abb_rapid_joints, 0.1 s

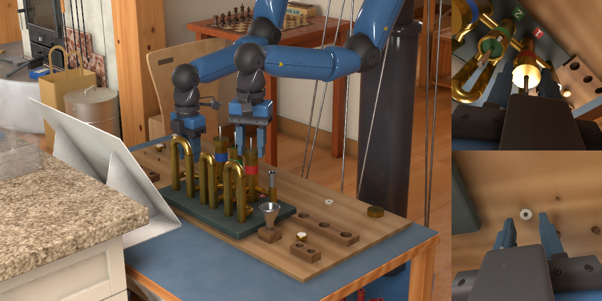R joints -5 13 73 0 -86 3, 508 -181 55, 0 0 -100, 4 -100 0, 35. L joints -12 20 83 0 -102 -137, 548 114 167, 0 0 -100, -51 86 -1, 39. Torso joints 750. Base. Camera 1667 1336 829, -60 -71 -37, -75 66 -3
T_ROB_R: MoveAbsJ [-4.8,12.6,73.4,-0.2,-86.1,2.5], vmax, fine, tool0;
T_ROB_R: g_MoveTo 35.0;
T_ROB_L: MoveAbsJ [-12.1,20.1,82.7,0.2,-102.4,-137.0], vmax, fine, tool0;
T_ROB_L: g_MoveTo 38.9;
Set_torso [750.2];
Set_base [0.0,0.0,0.0];

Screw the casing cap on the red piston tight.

T_ROB_R: MoveAbsJ [-4.8,12.5,73.5,-0.2,-86.1,2.5], vmax, fine, tool0;
T_ROB_L: MoveAbsJ [-12.1,19.9,83.1,0.2,-102.6,-137.5], vmax, fine, tool0;
T_ROB_L: g_MoveTo 48.9;
Set_base [-0.1,-0.1,0.0];
